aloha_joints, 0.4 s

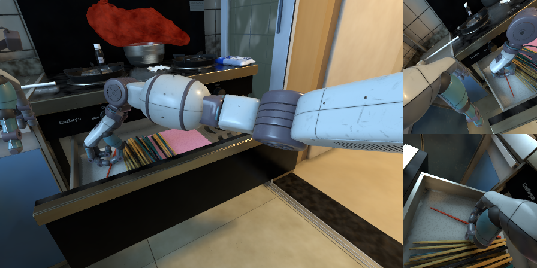R joints 103 9 -59 61 66 -70 -25, 919 98 2, -6 -12 -99, 42 90 -13, 0, tips 24 46 133, 28 68 135, 9 54 91. L joints 83 26 -14 109 28 -106 22, 825 252 209, 0 0 -100, -100 0 0, 119, tips 21 13 152, 30 -130 154, 6 -130 154. Torso joints 191. Camera 268 90 403, 79 -40 -47, -48 -88 -5
[1.452, 0.462, -0.246, 1.909, 0.492, -1.854, 0.377, 1.00, 0.021, 0.013, 0.152, 0.030, -0.130, 0.154, 0.006, -0.130, 0.154, 1.805, 0.164, -1.027, 1.059, 1.153, -1.224, -0.437, 0.00, 0.024, 0.046, 0.133, 0.028, 0.068, 0.135, 0.009, 0.054, 0.091, 0.191]

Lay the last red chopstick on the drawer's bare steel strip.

[1.452, 0.462, -0.246, 1.908, 0.492, -1.854, 0.377, 1.00, 0.021, 0.013, 0.152, 0.030, -0.130, 0.154, 0.006, -0.130, 0.154, 1.820, 0.167, -1.019, 1.077, 1.155, -1.249, -0.423, 0.00, 0.024, 0.050, 0.131, 0.028, 0.063, 0.133, 0.009, 0.054, 0.084, 0.191]
